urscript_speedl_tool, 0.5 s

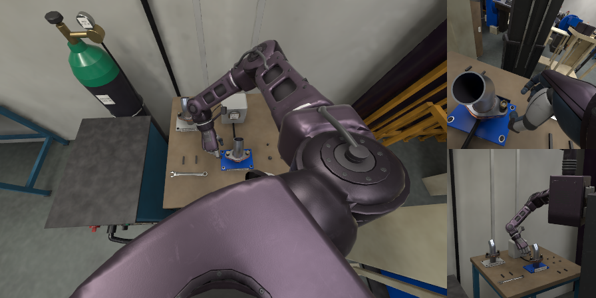R -9 615 269, 41 91 -1, -5 1 -100, 25, tips 15 15 98, 13 67 101, 5 37 62, -8 34 55, -18 33 50. Base. Head -32 66. Camera 735, 0 91 41, 100 0 0

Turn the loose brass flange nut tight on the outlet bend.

speedl(in_tool([0.000, 0.000, 0.000, 0.00, 0.00, 0.00]), a=5)
rq_move(65)
set_thumb([-0.003, -0.029, -0.001])
set_index([0.000, 0.024, -0.003])
set_middle([0.000, 0.000, 0.000])
set_ring([0.000, 0.000, 0.000])
set_little([0.000, 0.000, 0.000])
set_base([0.000, 0.000, 0.000])
set_head([0.00, 0.00])
